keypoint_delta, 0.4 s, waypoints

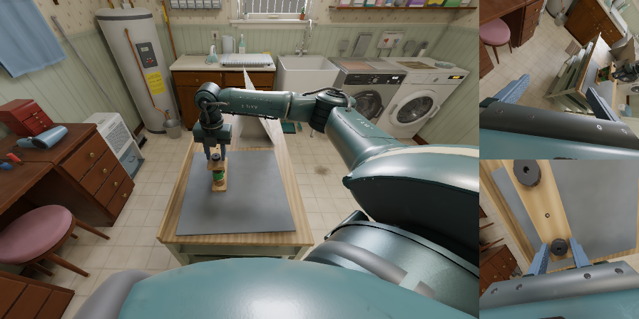R -82 401 430, -1 100 1, 100 1 -9, 40. L -523 226 -29, 0 64 77, 89 -35 29, 110. Base. Head -32 44. Camera 572, 0 70 72, 100 0 0

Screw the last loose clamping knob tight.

R499500501518500452485499544 L500500500 B500500500 E500500
